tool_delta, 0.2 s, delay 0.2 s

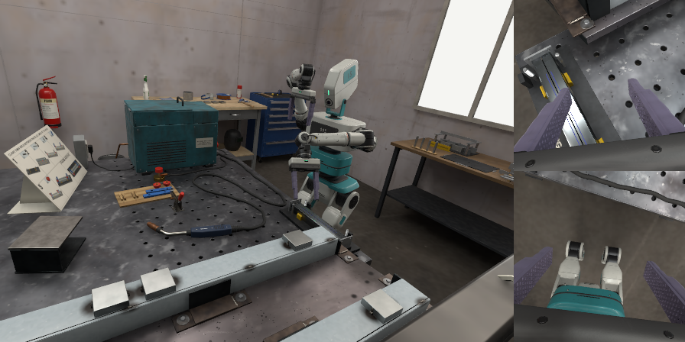R 263 336 1555, 0 100 0, -63 0 78, 128. L 263 553 1077, 9 77 -63, -99 0 -14, 80. Base. Camera 719, 4 39 92, 100 -10 0

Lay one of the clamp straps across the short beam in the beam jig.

R502502500500500500500 L499503500500500500500 B545496413
